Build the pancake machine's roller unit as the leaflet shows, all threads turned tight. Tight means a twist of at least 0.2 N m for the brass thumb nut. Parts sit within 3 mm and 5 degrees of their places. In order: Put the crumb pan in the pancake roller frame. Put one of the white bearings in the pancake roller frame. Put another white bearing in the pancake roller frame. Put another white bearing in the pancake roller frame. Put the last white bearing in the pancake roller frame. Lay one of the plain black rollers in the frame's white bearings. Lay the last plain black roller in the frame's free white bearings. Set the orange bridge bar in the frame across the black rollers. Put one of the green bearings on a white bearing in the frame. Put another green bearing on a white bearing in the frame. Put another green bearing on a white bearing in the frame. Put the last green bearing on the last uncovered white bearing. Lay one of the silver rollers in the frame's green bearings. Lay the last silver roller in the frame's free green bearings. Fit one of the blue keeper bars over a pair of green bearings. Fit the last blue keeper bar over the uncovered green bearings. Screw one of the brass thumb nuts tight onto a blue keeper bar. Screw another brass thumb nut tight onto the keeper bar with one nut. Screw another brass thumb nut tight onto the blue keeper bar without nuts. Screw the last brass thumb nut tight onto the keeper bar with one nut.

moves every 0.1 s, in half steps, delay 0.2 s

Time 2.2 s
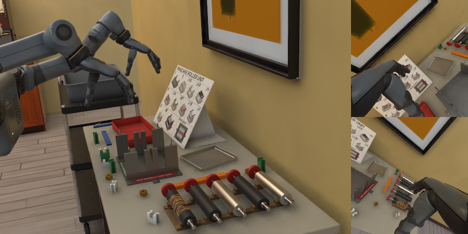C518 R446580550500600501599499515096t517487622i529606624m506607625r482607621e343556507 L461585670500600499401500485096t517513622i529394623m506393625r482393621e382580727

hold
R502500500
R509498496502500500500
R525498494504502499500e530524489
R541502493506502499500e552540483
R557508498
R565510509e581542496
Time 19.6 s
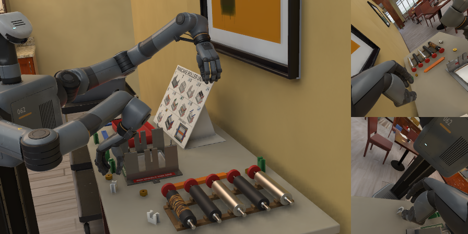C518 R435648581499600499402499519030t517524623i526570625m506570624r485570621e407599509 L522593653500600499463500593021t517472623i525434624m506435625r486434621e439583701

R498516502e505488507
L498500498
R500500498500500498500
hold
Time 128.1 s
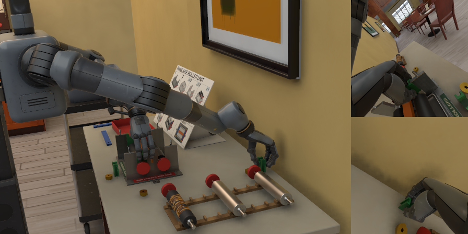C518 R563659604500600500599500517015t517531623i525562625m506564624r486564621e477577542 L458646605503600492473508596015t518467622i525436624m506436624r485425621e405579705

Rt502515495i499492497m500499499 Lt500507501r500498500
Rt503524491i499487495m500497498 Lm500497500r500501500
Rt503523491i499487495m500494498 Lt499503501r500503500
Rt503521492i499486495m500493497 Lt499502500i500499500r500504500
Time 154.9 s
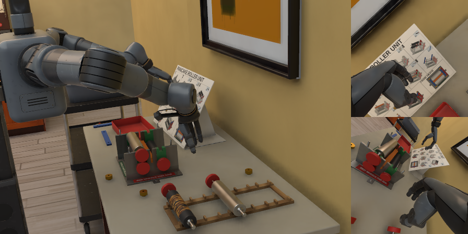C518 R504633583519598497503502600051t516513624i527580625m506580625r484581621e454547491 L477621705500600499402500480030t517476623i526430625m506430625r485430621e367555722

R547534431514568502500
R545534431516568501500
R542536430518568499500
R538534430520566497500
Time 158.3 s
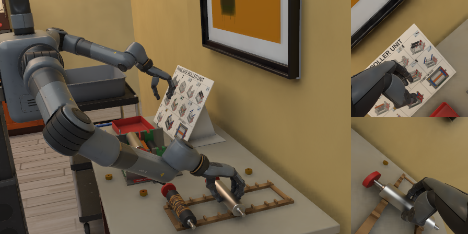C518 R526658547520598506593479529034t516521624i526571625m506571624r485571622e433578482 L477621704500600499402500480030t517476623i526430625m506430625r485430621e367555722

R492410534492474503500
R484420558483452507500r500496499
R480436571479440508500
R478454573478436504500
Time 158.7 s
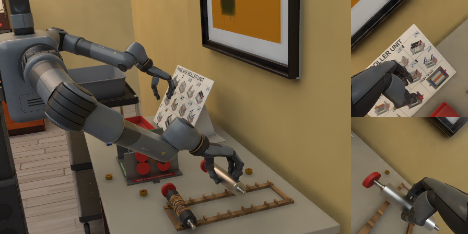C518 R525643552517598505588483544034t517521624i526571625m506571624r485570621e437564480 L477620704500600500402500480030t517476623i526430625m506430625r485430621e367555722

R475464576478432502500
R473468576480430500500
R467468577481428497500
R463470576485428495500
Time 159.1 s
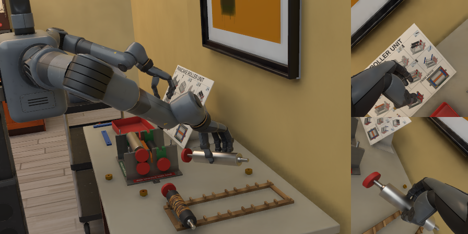C518 R520633568514599496557496582034t517521624i526571625m506571624r485570621e447550485 L477621705500600500402500480030t517476623i526430625m506430625r485430621e367555722

R463470576489430494500
R462470574491430494500
R460470572493426495500
R458472570497426496500
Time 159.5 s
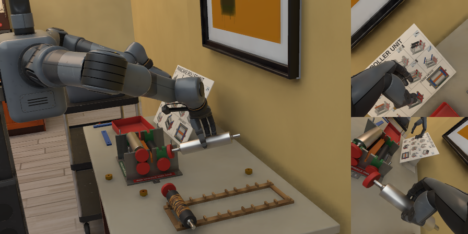C518 R512627585522597494506505600034t517521624i526571625m506571624r485570621e455549492 L477621704500600500402500480030t517476623i526430625m506430625r485430621e367555722

R455474569500428498500
R453476565500428502500
R450476564501428506500e543520557
R448478562502428512500e545524571
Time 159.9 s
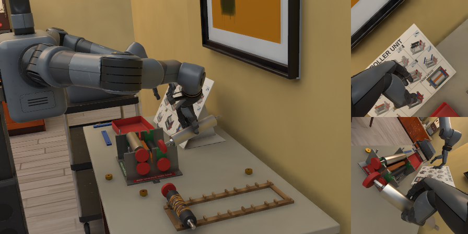C518 R503622600525597505452507588034t517521624i526571625m506571624r485570621e464552500 L477621704500600500402500480030t517476623i526430625m506430625r485430621e367555722

R445480558499428516500e545526583
R443482557498428521500e544528598
R443484557494430521500e537528607
R439486559490430522500e532520624
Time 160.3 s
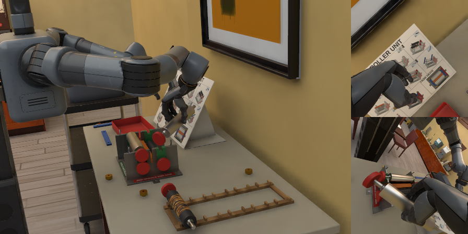C518 R490617614509598515413500549034t517521624i526571625m506571624r485570621e474557515 L477621704500600500402500480030t517476623i526430625m506430625r485430621e367555722

R439494559487430521500e522516636 Le504492497
R439510559485432519500t502534488e505522643
R446536550486442513500e492524627
R463566533489462508500e484530592
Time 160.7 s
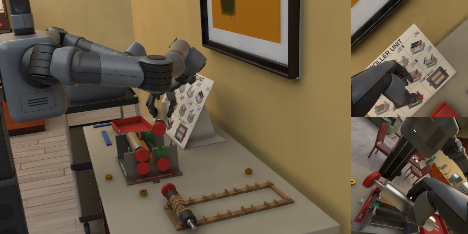C518 R476616627486599506401486497034t517521624i526571625m506571624r485570621e480562541 L478621704500600500402500480030t517476623i526430625m506430625r485430621e367555722

R482570513494480503500
R492554501
R500528498
R500508498
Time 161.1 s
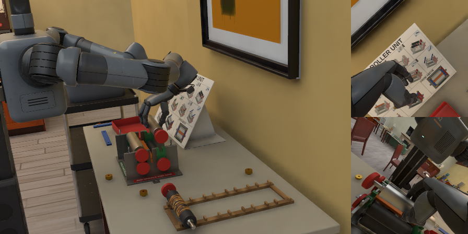C518 R469629633480598495406479473033t515521624i526570625m506571624r485571621e478569563 L477621705500600499402500480030t517476623i526430625m506430625r485430621e367554722

R500500500
hold
hold
Rt504534489r500496499
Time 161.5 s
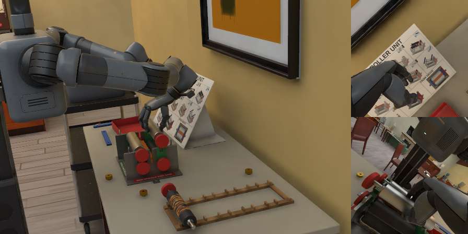C518 R469632633480598495406480473033t515521624i526570625m506571624r485571621e477571563 L477621704500600499402500480030t517476623i526430625m506430625r485430621e367554722

hold
hold
hold
R498508500498500500500
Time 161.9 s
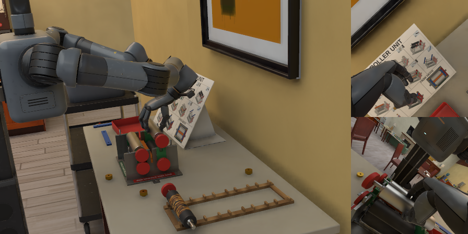C518 R469632632480598495406480473033t515521624i526570625m506571624r485571621e477571563 L477621704500600499402500480030t517476623i526430625m506430625r485430621e367554722

R496518499
R496526499
R498526500498502498500
R500524500
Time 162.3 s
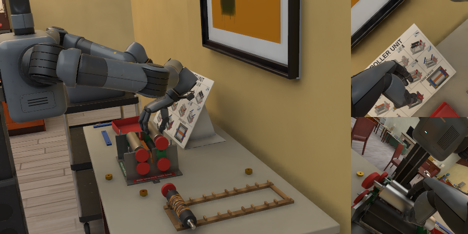C518 R469634632480598494406479473033t515521624i526570625m506571624r485571621e477572564 L477621705500600499402500480030t517476623i526430625m506430625r485430621e367554722

R500522500500500500500t505534489i499481495r500496499
R498518498
R498512498
R500506500
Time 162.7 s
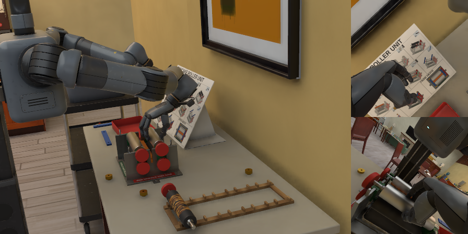C518 R469640632480598494406479474034t516521624i526571625m506571624r485571621e475575565 L477621705500600499402500480030t517476623i526430625m506430625r485430621e367554722

hold
hold
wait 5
R500500500t502518496i499490498m500495499r500498500 L496490501500504500500t500506500i501494500m500494500r499494500
Rt501500500i500499500m500499500r500499500 L486482502500508500500t500510500i501490500m500490500r499490500
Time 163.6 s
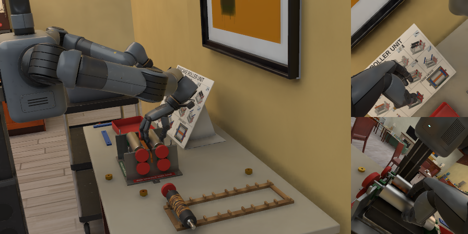C518 R469642632480598494406479474034t516521624i526571625m506571624r485571621e475576566 L477621704500600499402500480030t517476623i526430625m506430625r485430621e367554722

R500498498t500499500i500501500m500501500r500501500 L462496505500522500500
R500496498t500499500i500501500m500502500r500502500 L438520507500538500500
R500494500t500499500i500502500m500502500r500503500 L417536511498550500500
R498490500t500498500i500503500m500503500r500503500 L407542512498556500500
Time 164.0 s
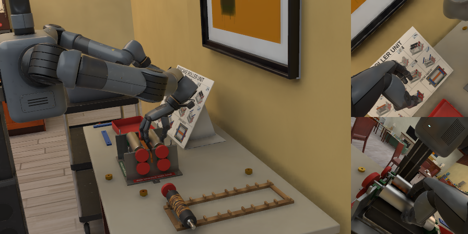C518 R469642632480598494406479474037t516518624i526572625m506572625r485571621e475575566 L474619705500600500401500489047t517484623i526421625m506421625r485421621e363550722

R498484500t500493500i501507500m500508500r499508500 L407544514500554500500
R500476500m500507500r499506500e506484497 L413540513500552500500
R504458497500502500500t501497500m500504500e510474490 L415542511498552500500
R507436495500504500500e515468481 L417542511498552500500
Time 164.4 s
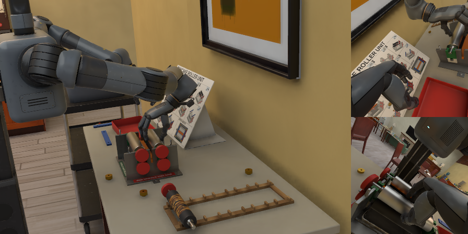C518 R468639632480598494406479474044t516515624i526576625m506576625r485576621e475575565 L454628708500600500404500528050t517486623i527420625m506420625r484420621e351541719

R520430484500512498500t501501500 L413542511500554502500
R547448457501532496500 L406542510500560502500
R574474434503548493500 L402544509498562500500
R586502422501554492500e504486396 L402546507498562500500
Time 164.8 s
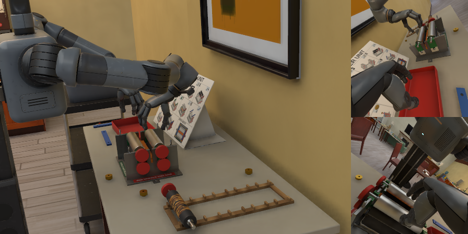C518 R471627631481598495404481478051t517512624i526579625m506581625r484580621e478568560 L436637711500600500422500563050t517486623i527420625m506420625r484420621e347538718

R590518421501556492500e497486405 L408550508498558502500
R586526426498558490500 L428558509498544502500
R584526426496558491500 L451558509498530502500
R586524426496556491500 L474546505500516502500
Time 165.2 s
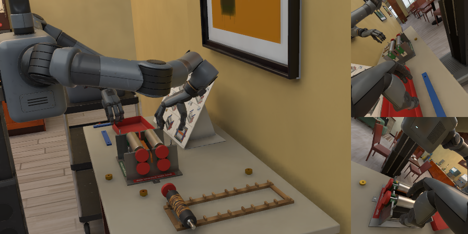C518 R489626615487599503402487517051t517513624i526579625m506581625r484580621e480565538 L415647713501600500458501591050t517486623i527420625m506420625r484420621e346540718

R588526425496556491500e484488442 L490530500
R586526424496558491500
R582524427495556493500
R572524438495548495500
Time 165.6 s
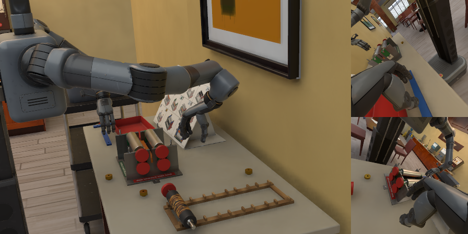C518 R508631600495600504418494558051t517513624i526579625m506581625r484580621e476563523 L408657714500600499472501596050t517486623i527420625m506420625r484420621e348545719

R557524453495536495500
R532526474497520496500
R511524492500508498500
R502514498
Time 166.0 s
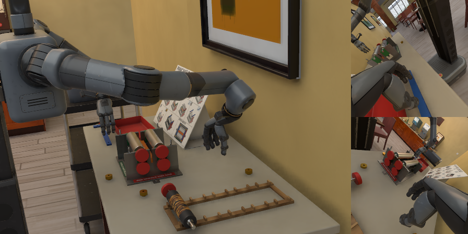C518 R524637585500600501445499583051t517513624i526579625m506581625r484580621e473564516 L408657714500600499471501596050t517486623i527420625m506420625r484420621e348546719

hold
hold
L502512500500502500500
L502524502
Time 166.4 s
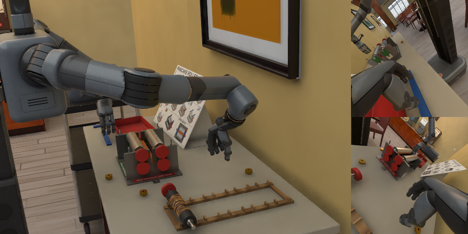C518 R526640584501600501448500585051t517513624i526579625m506581625r484580621e473565516 L408657714500600499471501596050t517486623i527420625m506420625r484420621e348546719

L500528502
L500524500
hold
L498504498
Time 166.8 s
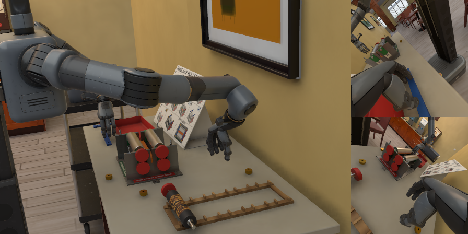C518 R526640584501600501448500585051t517513624i526579625m506581625r484580621e473565516 L409661714500600499472501596050t517486623i527420625m506420625r484420621e349549720

hold
hold
L481504495
L464504490t500500501
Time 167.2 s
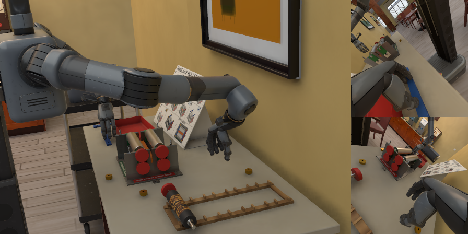C518 R526640584501600501448500585051t517513624i526579625m506581625r484580621e473565516 L409662714500600499472501596050t517486623i527420625m506420625r484420621e350550720

L455504486
L457502487t501500501
L472496493t502500500
L489490498t502500500
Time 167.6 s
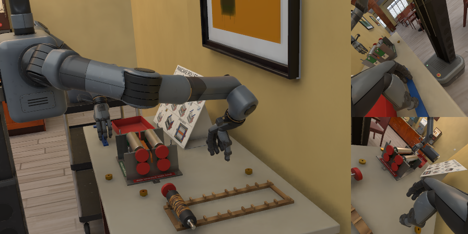C518 R526640584501600501448500585051t517513624i526579625m506581625r484580621e473565516 L403662712500600500472500596050t515487624i527420625m506420625r484420621e347547719

L498484500
L500482498
L500488498
Lt499500500
